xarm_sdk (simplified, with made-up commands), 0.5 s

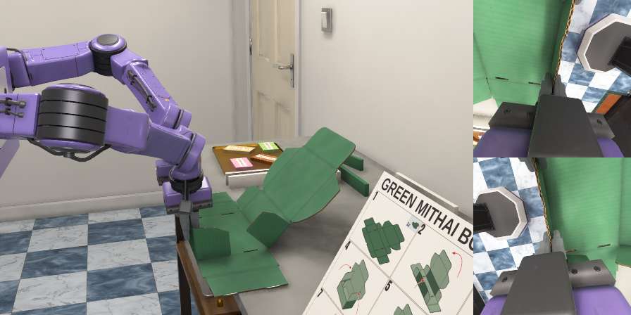R 496 -103 44, 5 29 -96, 100 3 6, 7. L 491 27 45, 3 0 -100, -100 -3 -3, 7. Base. Camera 376 -1270 539, 18 94 -27, 98 -20 -3
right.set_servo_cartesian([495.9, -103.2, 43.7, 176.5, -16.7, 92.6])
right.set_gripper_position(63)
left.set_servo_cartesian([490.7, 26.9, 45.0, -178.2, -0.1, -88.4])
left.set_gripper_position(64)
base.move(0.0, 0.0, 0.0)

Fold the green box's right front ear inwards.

right.set_servo_cartesian([496.8, -103.1, 42.4, 176.7, -16.8, 92.1])
right.set_gripper_position(0)
left.set_servo_cartesian([489.7, 27.5, 42.8, -178.8, 0.4, -88.9])
left.set_gripper_position(325)
